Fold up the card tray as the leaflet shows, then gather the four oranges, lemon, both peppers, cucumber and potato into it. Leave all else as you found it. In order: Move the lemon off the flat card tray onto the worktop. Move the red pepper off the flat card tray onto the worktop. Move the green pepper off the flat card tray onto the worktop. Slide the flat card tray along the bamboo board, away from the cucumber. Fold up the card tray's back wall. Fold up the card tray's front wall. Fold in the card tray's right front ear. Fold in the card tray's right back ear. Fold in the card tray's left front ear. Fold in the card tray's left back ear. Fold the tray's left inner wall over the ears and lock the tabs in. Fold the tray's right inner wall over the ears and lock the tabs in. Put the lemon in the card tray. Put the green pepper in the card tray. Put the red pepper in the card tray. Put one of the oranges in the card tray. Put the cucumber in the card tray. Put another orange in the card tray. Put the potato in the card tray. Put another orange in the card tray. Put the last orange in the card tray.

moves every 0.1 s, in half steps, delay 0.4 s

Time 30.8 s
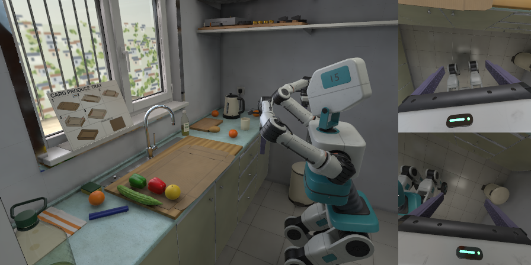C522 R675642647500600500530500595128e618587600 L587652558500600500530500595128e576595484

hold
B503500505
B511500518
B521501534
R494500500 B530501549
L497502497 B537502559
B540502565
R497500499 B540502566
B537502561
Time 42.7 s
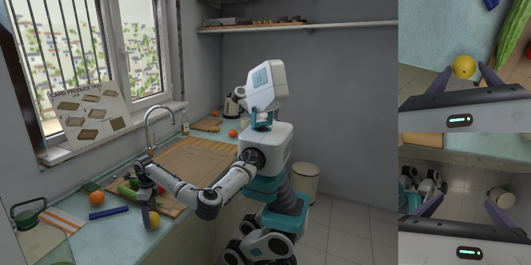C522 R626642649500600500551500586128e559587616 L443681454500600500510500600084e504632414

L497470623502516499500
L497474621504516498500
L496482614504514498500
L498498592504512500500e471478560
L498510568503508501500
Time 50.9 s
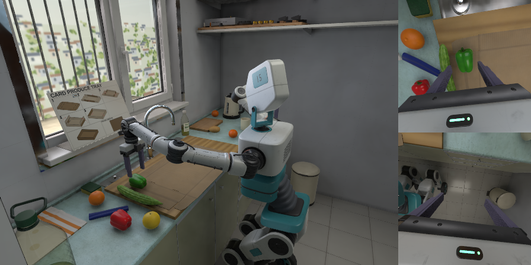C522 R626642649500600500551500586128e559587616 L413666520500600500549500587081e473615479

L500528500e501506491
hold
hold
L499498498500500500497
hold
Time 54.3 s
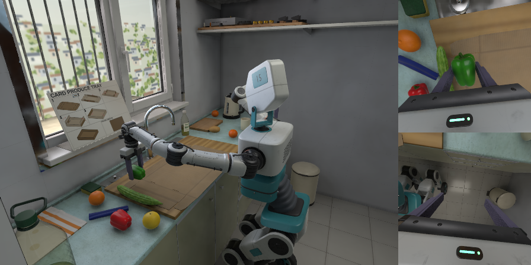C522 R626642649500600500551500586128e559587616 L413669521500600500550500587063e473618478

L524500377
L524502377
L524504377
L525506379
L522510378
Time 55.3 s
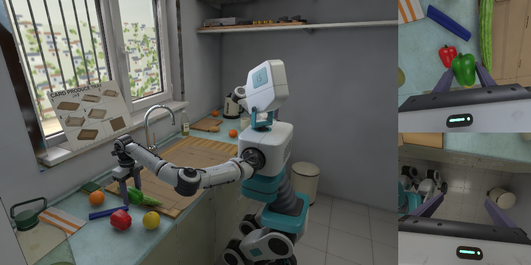C522 R626642649500600500551500586128e559587616 L424666461500600500550500587063e488622430

L509576440
L505566465
L502550484498500501514
L501526497
L500508500500498500500
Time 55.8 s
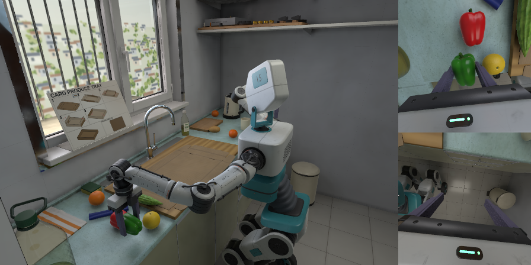C522 R626642649500600500551500586128e559587616 L428678432500600501550499587063e500630417

hold
L500498500500500500500
hold
hold
hold
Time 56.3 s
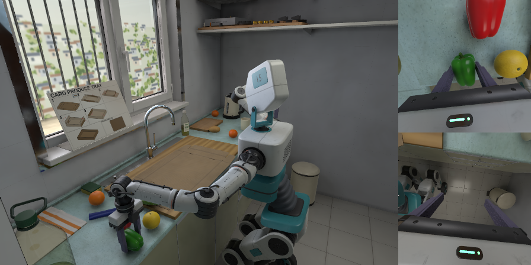C522 R626642649500600500551500586128e559587616 L429690427500600500550500587073e502632415

hold
R503500497497500499500
R511502489497502497500
R516504482493504494500
R523506473491504493500e498518520
R528504464485506491500e498524527
R533504456483508490500e499528529
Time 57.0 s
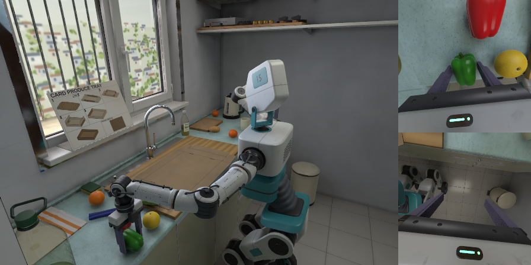C522 R626642648501600499551501586128e559587616 L429690427500600500550500587077e502632415

R535500448481508486500e500532530
R537496439477510486500e500536535
R537492428474512485500e503542538
R534486421471514484500e506548541
R529476414469516483500e507554543
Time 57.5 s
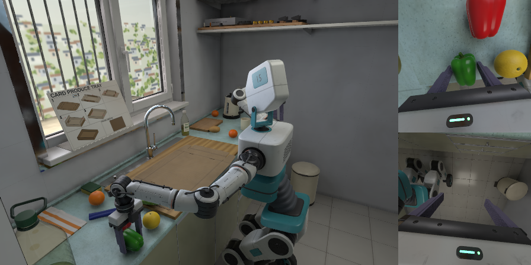C522 R634643639508599487557506582128e559592621 L429690427500600500550500587077e502632415

R522468408469520483500e511560545
R510462405467522484500e518564547
R496454402467526484500e522570547
R480448402467528484500e528574545
R463444403468532485500e536574544
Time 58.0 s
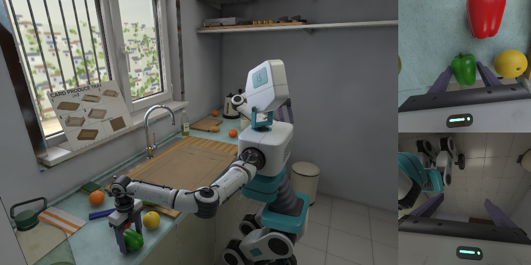C522 R642639617519590461568517571128e560603631 L429690427500600500550500587077e502632415

R445444410470536485500e544578542
R428446422471540482500e551582539
R416450435475548476500e559578536
R413454452477556462500e570578533
R414452467478562442500e580574529
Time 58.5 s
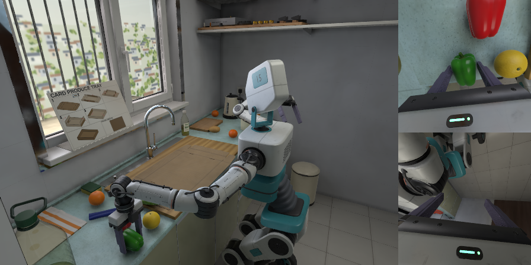C522 R637625591517572432587522544128e567622644 L429690427500600500550500587077e502632415

R415448479474564424500e588568524
R408444489471564410500e599558519
R393450498468564405500e608548513
R373466508467564401500e611536505
R355488522468564398500e608522500
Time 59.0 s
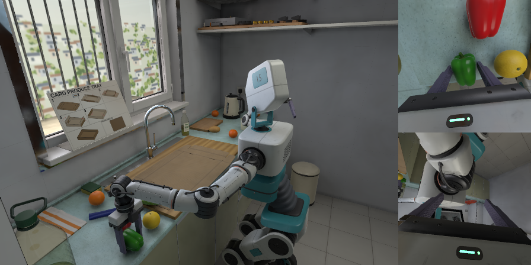C522 R615612577501552415599488494128e583642653 L429690427500600500550500587077e502632415

R343510529468556409500e596506496
R350524526471538441500e568498495
R374524514476520480500e532496498
R390520503481508506500e506498500
R396524496485504517500e492500501
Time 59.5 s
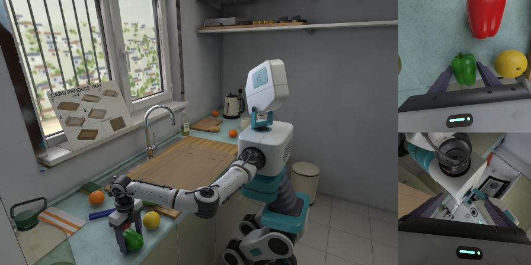C522 R581604579486531406535413466128e611653656 L429690427500600500550500587077e502632415

R396532496488506523500e492498501
R398546495491510521500e496498502
R403560496495514519500e498498501
R405572497500514520500e496500502
R412584496503514518500e492498501
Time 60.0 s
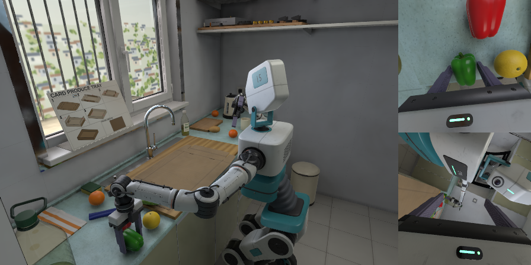C522 R549612581478514403523405481128e618653655 L429690427500600500550500587077e502632415

R423590487508512518500e487500501
R451580460517498519500e464494502
R489548427527478519500e432484503
R520516409535466516500e414470502
R540506414540462512500e410462497
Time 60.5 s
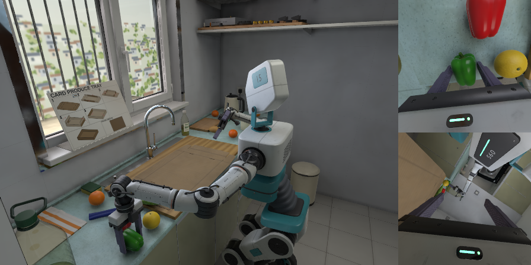C522 R523631579467508406538410479128e615653655 L429690427500600500550500587077e502632415

R543508427543462510500e413454493
R542516439545466509500e414442486
R538522451546470511500e426436484
R533526464548474510500
R527528476548478510500
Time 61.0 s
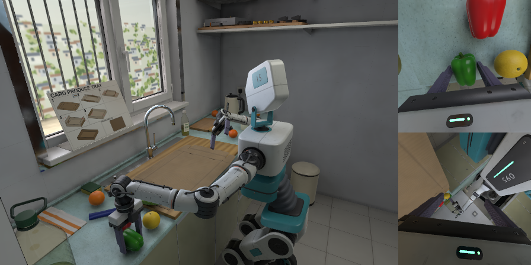C522 R525641559489532406558425468128e597648656 L429690427500600500550500587077e502632415

R520528485549480512500
R516528496549484512500
R510526504546488511500e462430466
R504522509544490512500e470430465
R501518513542492513500e473434462
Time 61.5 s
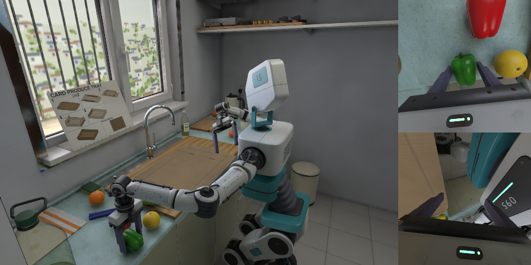C522 R534648549506570429574449456128e576631650 L429690427500600500550500587077e502631415

R498514516540494513500e477440462
R495512519536494513500e482446462
R493508520533496512500
R491504519531498513500
R490500517529498512500
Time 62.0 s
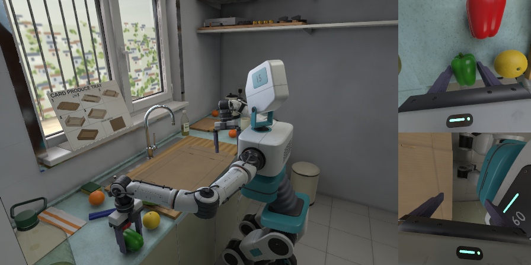C522 R536654551502594466583479448128e566613641 L429690427500600500550500587077e502632415

R492498517524500510500
R493498514521500509500
R495498513517500508500
R494498511514500507500
R497498508510500504500
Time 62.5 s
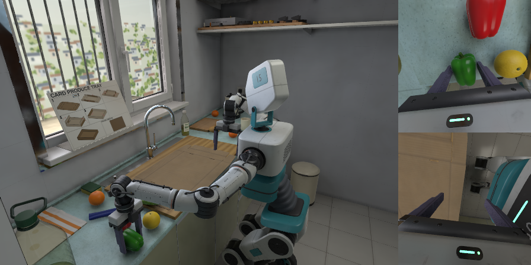C522 R534655556491600495585505448128e562600631 L429690427500600500550500587077e502632415

R497498503505500502500
R498498501503500501500
hold
hold
R500506500500500500483 L501494502
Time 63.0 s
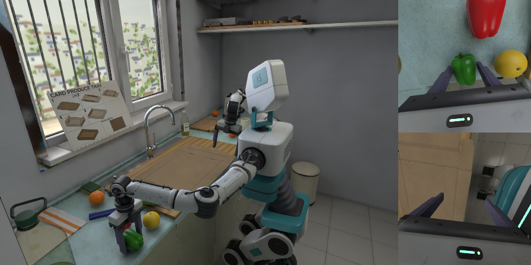C522 R532655559485599508585517450128e561594626 L429690427500600500550500587077e502632415

R500534500 L498464505498496501500
R500564500500500500462e490520507 L495434513498492501500
R501584502 L496434528496484502500
R500592500498500501460 L498450538494478500500
R499584498498498501468 L496460543494476500500
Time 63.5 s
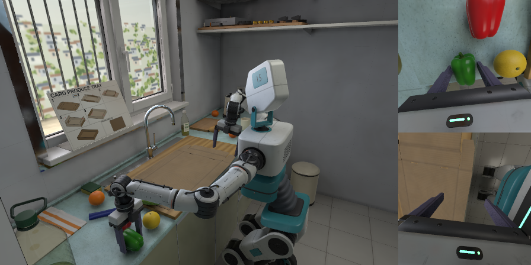C522 R532656559485598509585518450128e561593625 L429688427500600500549500587077e502632415

R502566499 L498464546496476500500e483478520
R502536499500500500500 L505474552498476501500e484484513
R500512500 L510482561498478501500e488488514
L511492563499478498500e487492514
L509490563500478500492
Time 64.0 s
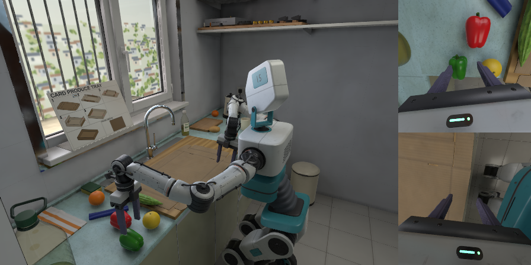C522 R532678559485598509585517450075e556602626 L428673436499600495533505594077e498629419

L514496564502480499500
L514500564502480499485
L514500564502480499500
L514500564503478501491
L515500565503478501500
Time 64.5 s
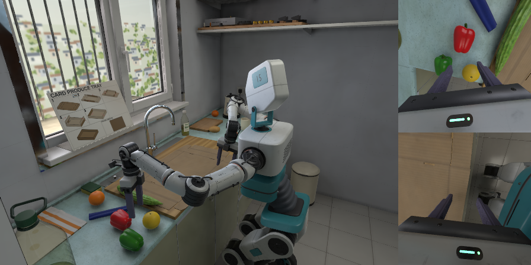C522 R532681559485598509585517450075e555604626 L430669453499600494512506599077e494626423

L512502564502480499492
L512502564502480499500e482486525
L514502564502480499491
L514502564502478499500
L512504564502478499492
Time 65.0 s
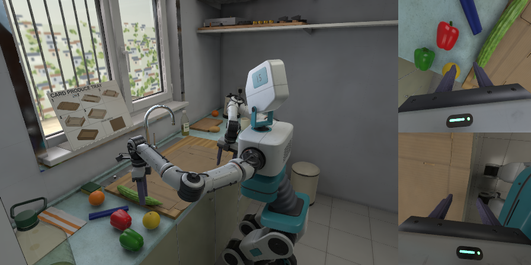C522 R532681559485598509585517450075e555604626 L434669471500600495492505600045e490624427

L514504564503480501500
L514502564501480502491
L514502564502480499500
L513504566502480499492
L512504564503478501500
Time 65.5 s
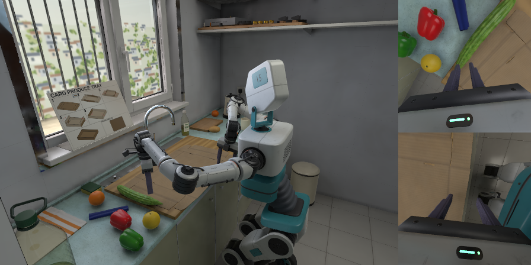C522 R532681559485598509585517450075e555604626 L438670488502600496472504596028e485622435

L514504564503478501497e485488537
L514504564503480501500e486486539
L514504564501480502494
L512508564502480499500
L511508563502478499500
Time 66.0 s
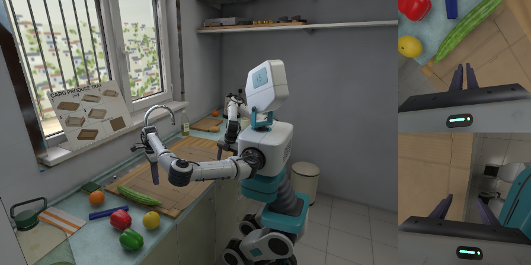C522 R532681559485598509585517450075e555604626 L442671506501600497453503588006e479620445

L513506562503478501500
L514506564501480502500
L514508564501480502500
L512510564503480501500
L510510561503480501500e495494545
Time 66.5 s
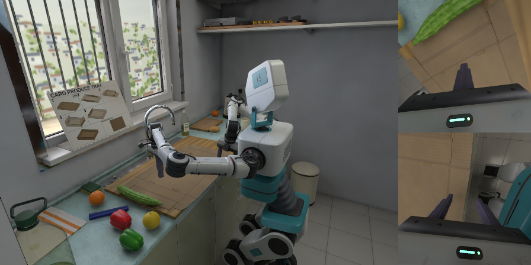C522 R532681559485598509585517450075e555604626 L445673524502600498436503577000e475618456

L512512560501480502500e497492549
L512514560501480502500
L513518555503482501500
L509532548503484501500
L507544538501488502500
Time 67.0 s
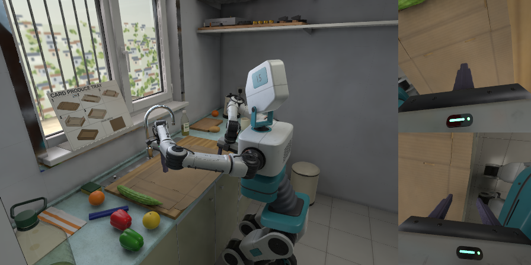C522 R532681559485598509585517450075e555604626 L449675541501600499423501563000e473617470

L504544520500494500500
L500532506
L500522500
L500516500
hold
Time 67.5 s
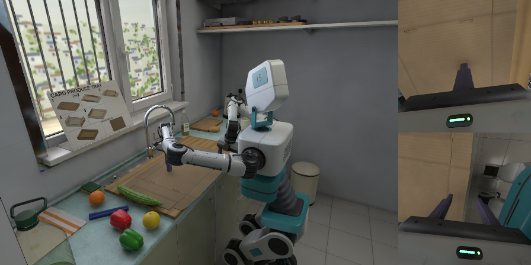C522 R532681559485598509585517450075e555604626 L452683554500600499414500551000e472619482

L500518500
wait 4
R496500502
hold
hold
hold
L517516515
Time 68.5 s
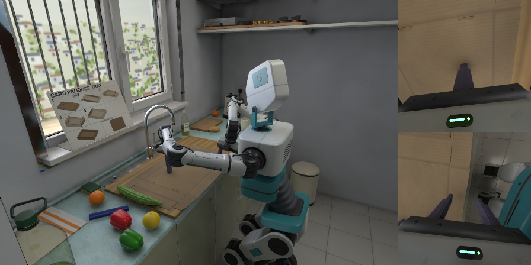C522 R532681559485598509585518450075e555604626 L451686554500600500414500551000e472621482

L533516532e502498525
L547516545
L550516546
L547516543
L549516544
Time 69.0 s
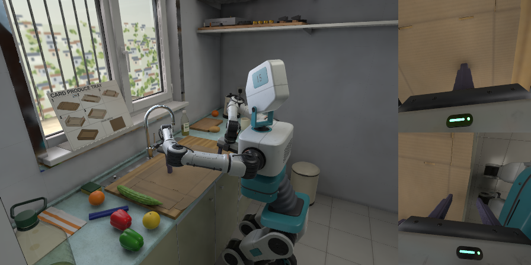C522 R532681559485598509585518450075e555604626 L453686555499600500414500550000e472621482

L549516544
L548516543
L548516541
L544516538e510500533
L530516524
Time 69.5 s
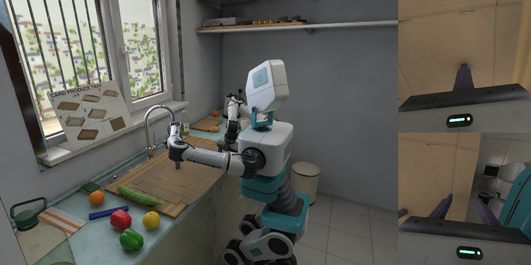C522 R532681559485598509585517450075e555604626 L464686567499600500414499550000e474620491

L515516511
hold
hold
R494512496 L505524502
R490524491500502500500 L503530501
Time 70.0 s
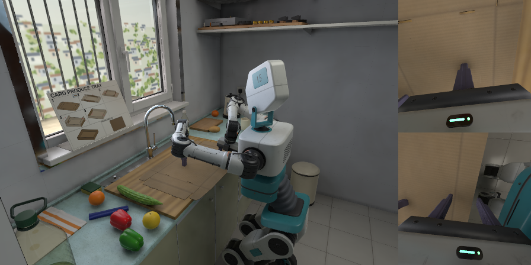C522 R532681559485598509585517450075e555604626 L472686574499600500414499550000e476619499

R486528488 L502532499
R483526492
R483516501
R482502508
R481494510
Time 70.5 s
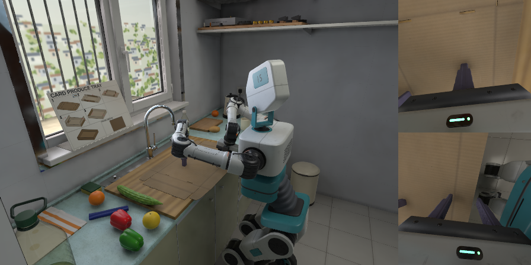C522 R531685557485598509584518449075e553605625 L472686574499600500414499550000e476619499

R484490509
R486482508
R484474509
R482468510500502500500
R479464513497502499500
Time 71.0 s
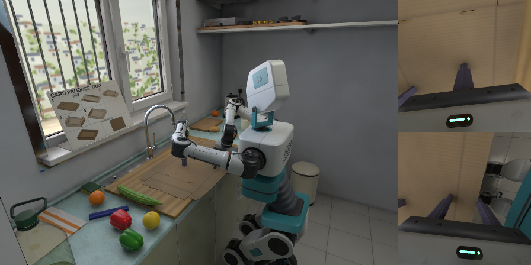C522 R527686557486599509585517449076e552608624 L472686574499600501414499550000e476620499

R470462517497500497500
R462464523495500493500
R452468525494502492500
R443478530494502492500
R433494537492502492500
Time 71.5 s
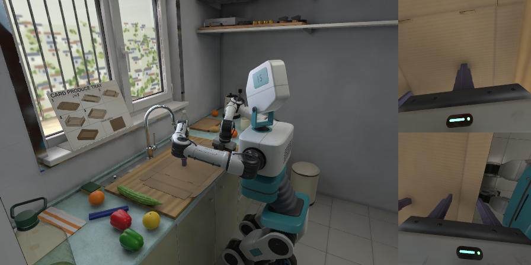C522 R526680559488599507585514449076e553606626 L472686574499600501414499550000e476620499

R430508540493502494500
R436524538
R445536534e494516500
R455544528e493516499
R464548522e494520500
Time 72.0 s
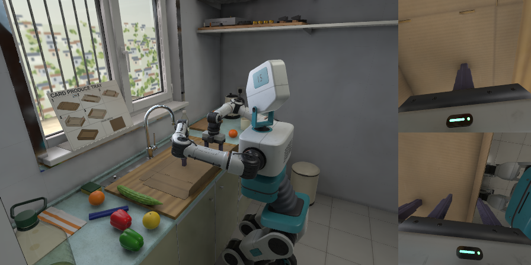C522 R515673565500600500586500448076e555609628 L472686574499600501414499550000e476620499

R472544516503500503500
R474546515
R478542514
hold
hold
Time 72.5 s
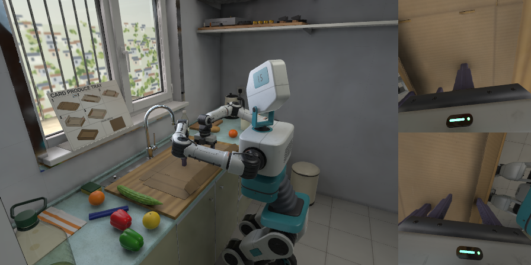C522 R505679571503600498586496448077e553613629 L472686574498600501414498550000e476620499

hold
R481534512
hold
hold
R483530511
